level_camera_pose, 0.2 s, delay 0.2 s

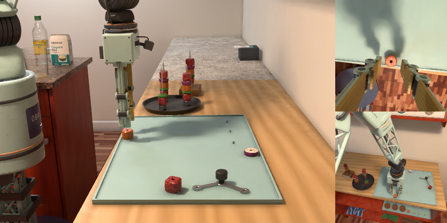R -129 350 1087, 0 100 0, -8 0 -100, 49. Base. Camera 1308, -1 30 95, 100 3 0
R468588522500600500492500400049 B500500500

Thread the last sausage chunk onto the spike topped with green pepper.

R468595522500600500492500400049
